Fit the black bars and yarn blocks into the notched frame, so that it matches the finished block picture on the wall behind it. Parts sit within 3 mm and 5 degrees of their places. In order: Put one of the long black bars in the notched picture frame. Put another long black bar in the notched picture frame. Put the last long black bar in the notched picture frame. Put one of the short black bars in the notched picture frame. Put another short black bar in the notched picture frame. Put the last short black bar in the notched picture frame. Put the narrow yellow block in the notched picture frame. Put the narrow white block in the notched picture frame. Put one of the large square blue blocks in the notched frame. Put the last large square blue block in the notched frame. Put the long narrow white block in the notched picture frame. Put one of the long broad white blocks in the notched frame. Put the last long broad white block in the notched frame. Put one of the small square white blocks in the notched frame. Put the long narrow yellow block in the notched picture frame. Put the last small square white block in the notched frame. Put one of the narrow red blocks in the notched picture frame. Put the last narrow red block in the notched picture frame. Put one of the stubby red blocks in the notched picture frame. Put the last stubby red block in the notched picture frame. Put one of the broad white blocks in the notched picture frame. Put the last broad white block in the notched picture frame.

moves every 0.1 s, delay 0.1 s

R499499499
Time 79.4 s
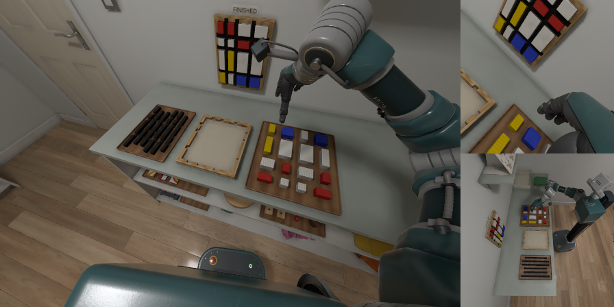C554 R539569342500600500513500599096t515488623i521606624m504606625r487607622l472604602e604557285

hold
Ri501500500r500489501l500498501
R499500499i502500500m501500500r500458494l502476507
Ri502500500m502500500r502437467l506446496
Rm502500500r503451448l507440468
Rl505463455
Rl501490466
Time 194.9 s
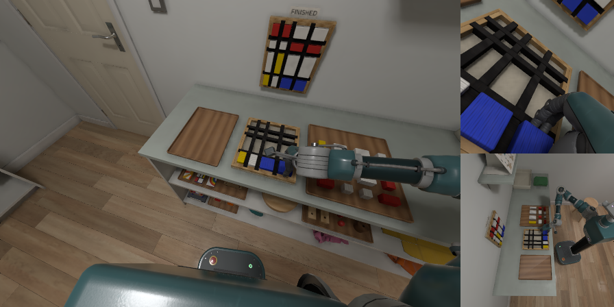C554 R555626323497600499531502595048t515515624i523578625m506578625r490542556l478542551e618549265

Rt500499500i500501500m500501500r500499500e500497500
Rr500499500
Rt500499500i500502500m500502500
Rt500499500i500503500m500503500
Rt500497500i500504500m500504500
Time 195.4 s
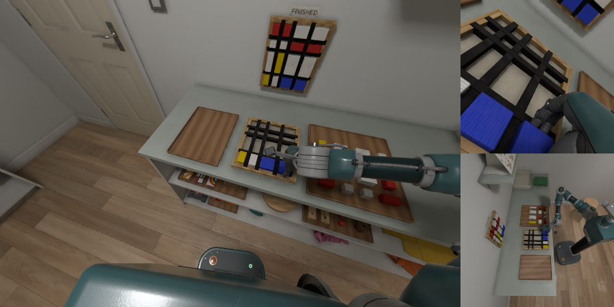C554 R555626323497600499531502595051t515513624i524579625m506579625r490542556l478542551e618548265

R499498500i500504500m500504501
R499495500i500504500m500504501
R499491500r500500501l500500501
R499489499t500501500i500501500m501500500r500499504l500499504
R499492499t500501500i500499500m500499500l500499503
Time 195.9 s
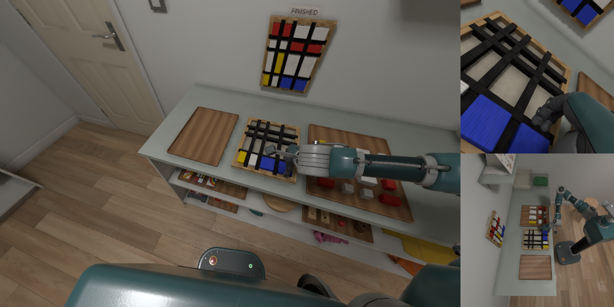C554 R555624323497600499531502595059t515510624i524584625m506584626r490542556l478542551e618547264

Ri500499500r500499507l501498505
R499499499l500500503
Rr500500504l500500503
R500499499t500497500i500503500m500502500r500500502l500500502
R508496500t500492500i500508500m500508500
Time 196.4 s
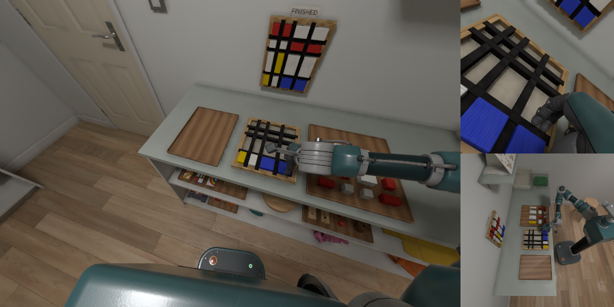C554 R555622323498600499531502595057t515511624i524583625m506583626r490541564l478540557e618546264

R517493501t500486500i500513500m500513500r500500501
R529495501t500485500i500511501m500515500l501500501
R538498502i500508500e514501462
R547499503i500505500l501499501e514502456
R551499503e511505456
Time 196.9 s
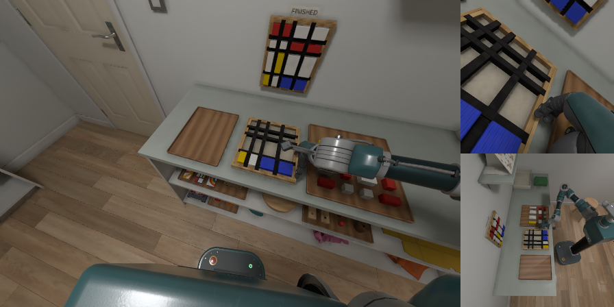C554 R567621324498600499531502595090t514493624i524598626m506600626r490541566l479540559e623546252

R553500503
R553500504
R553499504501500499500
R553499503
R553499503
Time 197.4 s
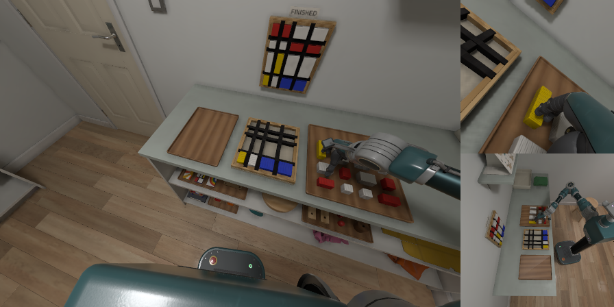C554 R598621327498600499531501595093t515493624i524601626m506601626r490541566l479539559e626551229

R553499503
R552499503
R552499503501500499500
R552499503
R552500503
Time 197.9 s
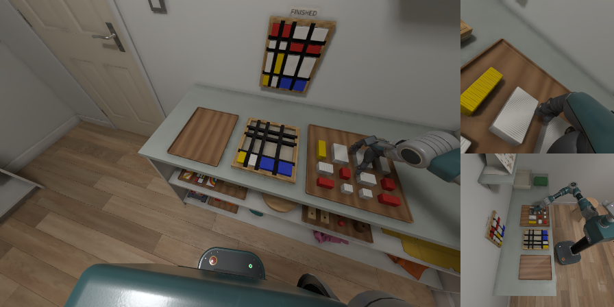C554 R624621328498600500531501595093t515493624i524601626m506601626r490541566l479539559e626552225

R548499504500499499500
R543499503
R537500502501500498500e500496510
R530502501
R521506500
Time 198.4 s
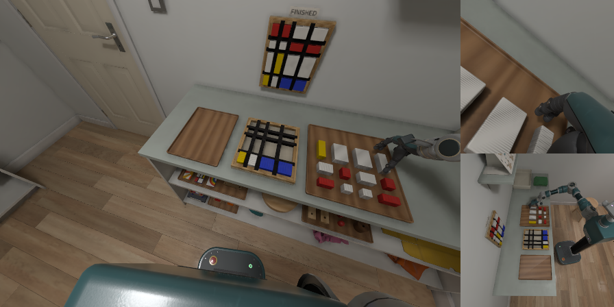C554 R651622330500600500531500595093t515493624i524601626m506601626r490541566l479539559e626552229

R512510500
R505506500
hold
hold
hold
hold
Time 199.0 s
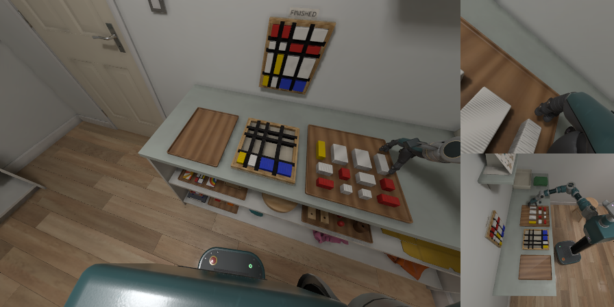C554 R656626331500600500531500595093t515493624i524601626m506601626r490541566l479539559e626552231

hold
R497499499
hold
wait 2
R499505500
R499511500
